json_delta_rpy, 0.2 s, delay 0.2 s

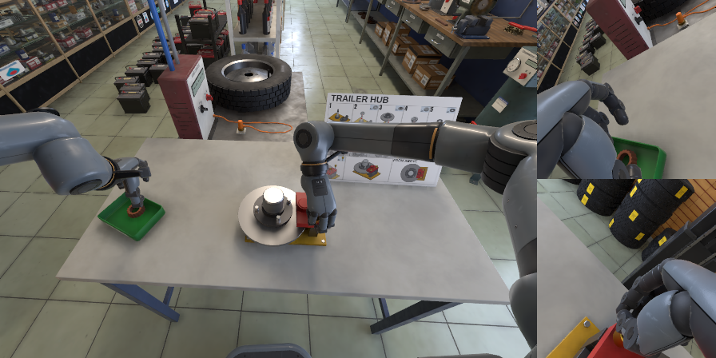R 433 -151 964, -1 0 -100, -99 -12 1, 0, tips 24 54 114, 25 66 125, 6 67 124, -13 40 66. L 487 302 1039, 1 1 -100, -97 -26 -1, 29, tips 18 -16 108, 27 -78 109, 6 -44 75, -13 -40 66. Head -2 49. Camera 124 -5 1482, 66 -2 -75, -4 -100 0

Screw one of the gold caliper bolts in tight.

{"right": {"position": {"x": -0.1, "y": 0.0, "z": 0.0}, "grip": 0.51, "thumb": {"thumb_x": -2.7, "thumb_y": -11.3, "thumb_z": -1.6}}, "left": {"position": {"x": -0.9, "y": -0.5, "z": 0.4}}}
